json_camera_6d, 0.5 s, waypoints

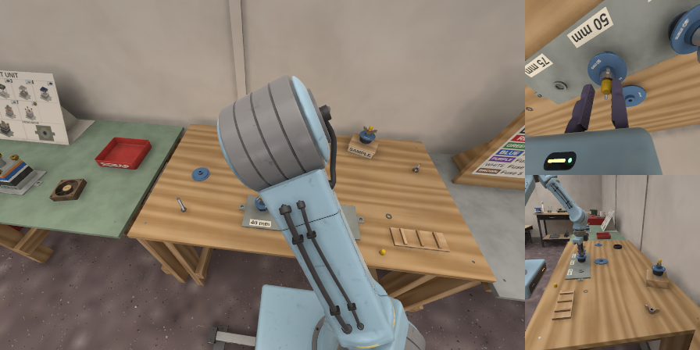R 114 72 687, -2 65 76, -92 -30 24, 27. Base. Camera 653, 0 -66 -76
{"arm": {"position": [0.114, 0.072, 0.687], "rotation": [-0.380, 0.698, -0.607, -0.925, -0.299, 0.235], "gripper": 0.027}, "base": [0.000, 0.000, 0.000]}

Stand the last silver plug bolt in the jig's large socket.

{"arm": {"position": [0.105, 0.060, 0.675], "rotation": [-0.361, 0.704, -0.612, -0.933, -0.285, 0.222], "gripper": 0.022}, "base": [0.000, 0.000, 0.000]}
